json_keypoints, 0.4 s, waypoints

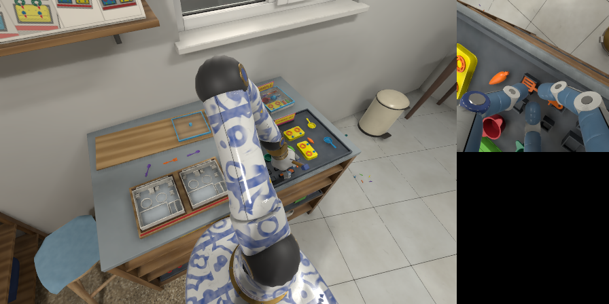R 326 -313 48, -6 -45 -89, 8 89 -45, 14, tips 0 -15 147, 13 8 147, -13 8 147. Base. Camera 7 118 781, 55 -27 -79, -44 -90 0
{"arm": {"points": [333.7, -259.5, 154.9, 324.7, -327.9, 55.3, 327.5, -297.8, 40.1], "thumb": [0.0, -14.8, 146.8], "index": [13.0, 7.5, 146.7], "middle": [-13.0, 7.5, 146.6]}, "base": [0.0, 0.0, 0.000]}

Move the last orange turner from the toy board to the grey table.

{"arm": {"points": [334.6, -262.8, 132.3, 326.8, -330.6, 32.2, 329.6, -301.0, 17.4], "thumb": [0.0, -15.0, 146.9], "index": [13.0, 7.5, 147.0], "middle": [-13.2, 7.7, 146.8]}, "base": [0.0, -0.1, 0.000]}
